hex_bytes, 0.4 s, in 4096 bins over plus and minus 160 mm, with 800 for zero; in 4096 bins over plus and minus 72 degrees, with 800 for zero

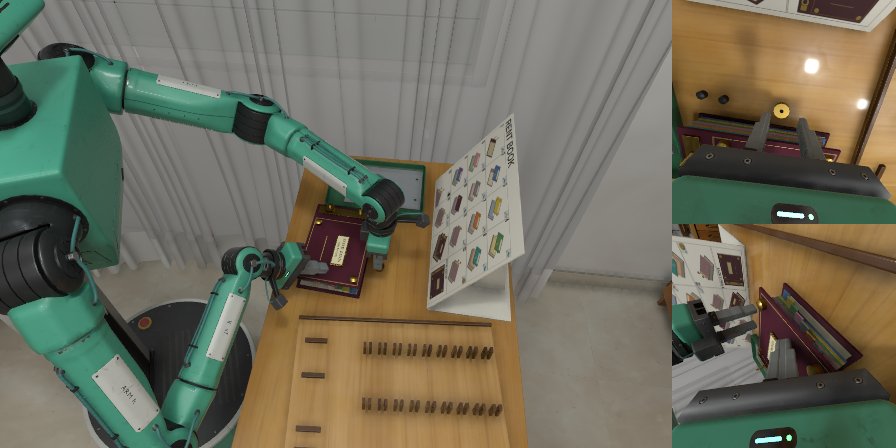R -60 949 630, 77 57 31, -52 82 -21, 0. L 79 959 665, 1 100 0, -22 1 -98, 38. Base. Camera 1014, -2 78 63, 100 3 0

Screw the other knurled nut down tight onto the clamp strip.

800800800800800800FFF7F8802815800800800A84800800800
